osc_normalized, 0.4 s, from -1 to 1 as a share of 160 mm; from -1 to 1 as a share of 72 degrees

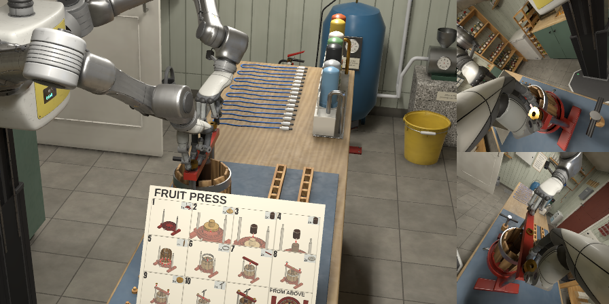R 537 -123 292, 0 -1 -100, 31 95 -1, 22, tips 15 31 134, 26 69 136, 7 69 135, -11 47 60. L 537 122 291, 13 1 -99, 46 88 7, 21, tips 16 -32 134, 25 -69 134, 6 -69 134, -11 -47 60. Base. Camera 898 -1660 1110, -15 88 -45, 98 18 2

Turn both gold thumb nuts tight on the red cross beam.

[-0.009, 0.003, -0.001, 0.000, -0.001, -0.495, 0.88, -0.001, 0.002, -0.006, 0.000, 0.000, 0.000, 0.000, 0.000, 0.000, 0.000, 0.000, 0.000, 0.000, -0.010, -0.002, 0.064, 0.007, -0.495, 0.90, 0.007, -0.033, -0.019, -0.005, 0.024, -0.007, -0.001, 0.020, -0.011, 0.000, 0.000, 0.000, 0.001, 0.000, 0.000]
